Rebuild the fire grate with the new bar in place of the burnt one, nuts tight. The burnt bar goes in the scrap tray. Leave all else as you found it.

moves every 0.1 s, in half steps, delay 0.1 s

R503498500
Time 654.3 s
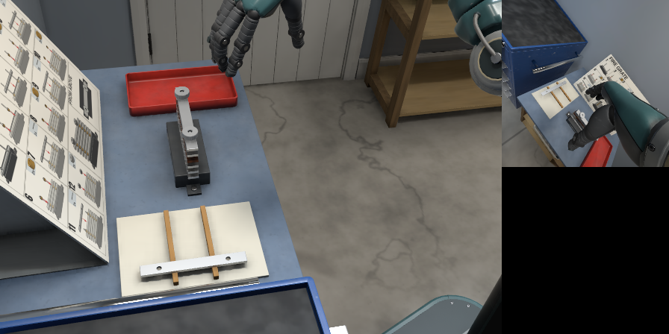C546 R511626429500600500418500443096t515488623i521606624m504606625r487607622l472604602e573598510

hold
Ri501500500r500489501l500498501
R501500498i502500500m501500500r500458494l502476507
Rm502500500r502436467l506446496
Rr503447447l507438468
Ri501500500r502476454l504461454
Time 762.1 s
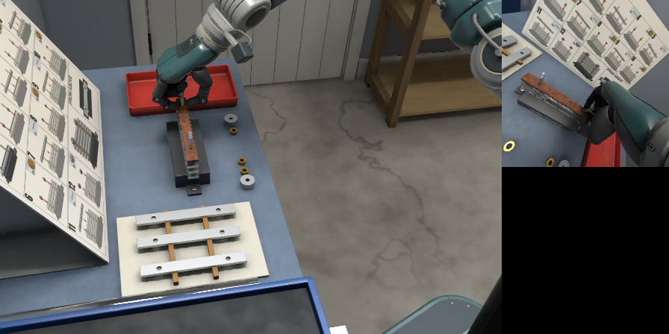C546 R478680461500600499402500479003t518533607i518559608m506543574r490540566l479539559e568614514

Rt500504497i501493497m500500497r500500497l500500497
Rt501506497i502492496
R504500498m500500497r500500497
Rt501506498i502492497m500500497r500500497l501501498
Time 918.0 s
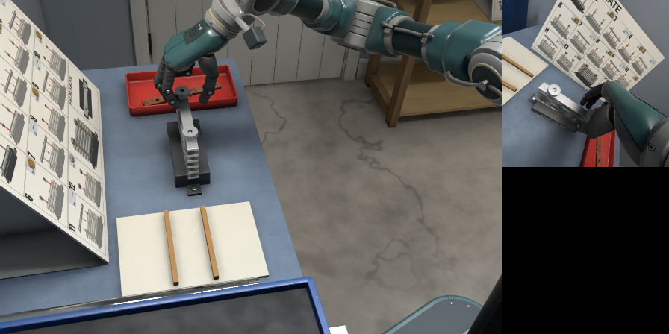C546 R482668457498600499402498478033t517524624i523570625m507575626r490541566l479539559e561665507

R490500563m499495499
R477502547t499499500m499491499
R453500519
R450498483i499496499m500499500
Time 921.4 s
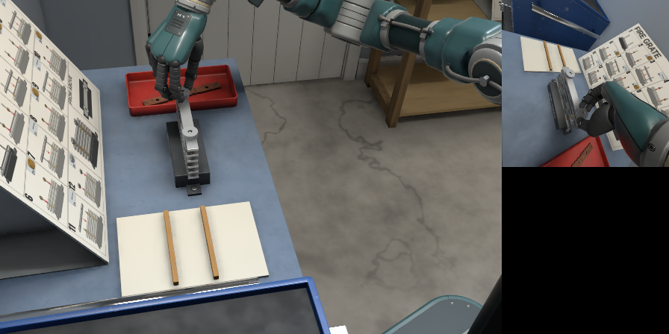C546 R478669461499600499447499415016t515531624i523562625m506562624r490541563l479539557e556658506

hold
Rm500486494r500500497
Rr500500497l500500498
hold
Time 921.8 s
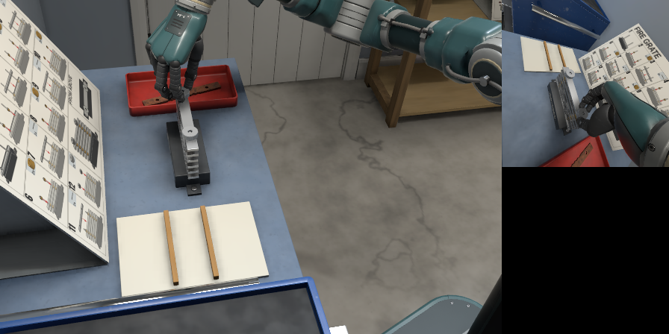C546 R478668461499600499447499415016t515530624i523561625m506562624r490541560l479540554e556658506

Rr500501497l500500498
hold
R504498498502524501500
R504498498502564501500r499501499l500501499
R504498498500594500500
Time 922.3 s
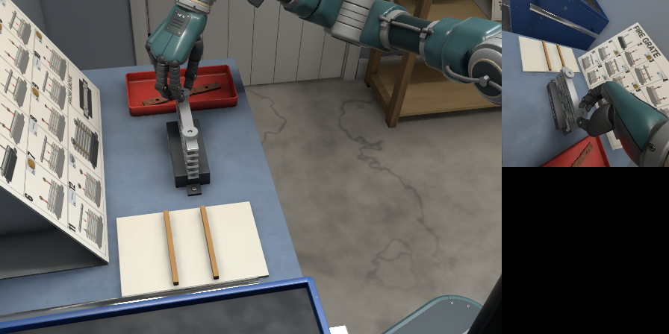C546 R478668461499600500437499422016t514530624i524561625m507562625r490541557l479540552e558661506

R503498500500606500500
R503498500500608500500
R504498498500608500500
R504498498500608500500e478438509
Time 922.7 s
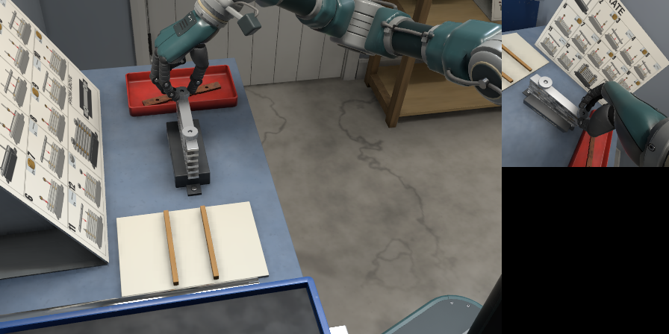C546 R478668460499600499401499485016t513531624i524561625m507563625r490542556l478541551e559661507

R502498497502608501500m499484492r500501499l500501500
R503498500503586500500
R503498502500544500500t509529488m498481491
hold
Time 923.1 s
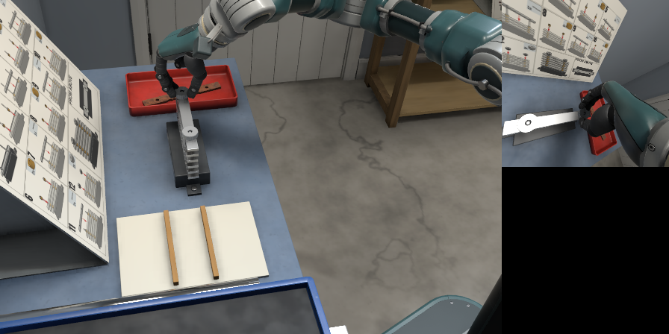C546 R477669460499600500413499549015t510532623i524560625m507564625r490543556l478542551e553645507

R506498502500502500500
R504498501t511529488m500483492
hold
R503498500500500500500
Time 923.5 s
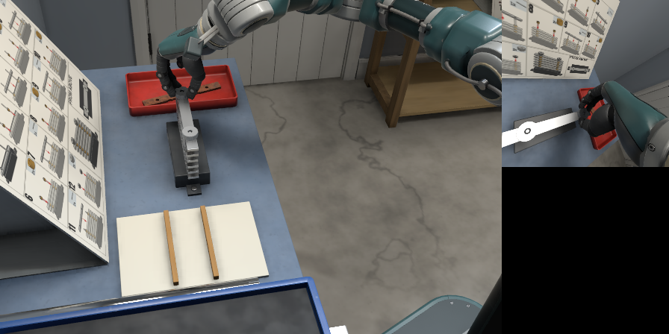C546 R478669460499600499413499550015t512532623i524560625m505563625r490543556l478542551e553645508

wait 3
Rt506519494i498491497m500490496
R504498501t501503499i500498499m500498499
Rt500499500i500501500m500501500
R504498501t500499500i500501500m500501500
